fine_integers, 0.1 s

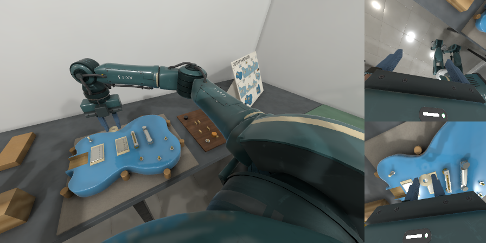R 543 -112 103, -1 1 -100, -35 -93 -1, 31. L 279 369 339, 0 0 -100, 0 -100 0, 110. Base. Head -43 39. Camera 91 -59 424, 56 -53 -63, -69 -73 0
54331,-11180,10279,-30836,5656,117,3139,27918,36871,33901,-31406,-2,-2,11000,0,0,0,-7577,6823

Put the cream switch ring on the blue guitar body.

57639,-6154,10041,-31256,2621,-16,37,27931,36888,33882,-31416,0,-5,11000,2,-6,-1,-7567,6823
